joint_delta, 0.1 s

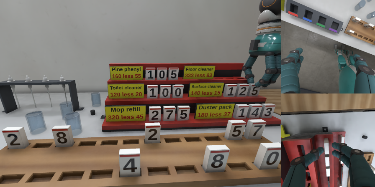R joints 94 94 -93 77 -72 81 18, 445 -552 122, -4 1 -100, -95 30 4, 20, tips 0 -20 145, 12 18 146, -12 18 146. L joints 135 96 -100 115 -61 96 -45, 361 320 295, 0 0 -100, 0 -100 0, 126, tips 0 75 145, 12 -74 147, -12 -74 147. Torso joints 471. Base. Head -21 18. Camera 195 -34 216, 89 -34 -31, -36 -93 0

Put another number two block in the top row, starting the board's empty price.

R529510518545492534547504t500498500i500503500m500503500 B500500500
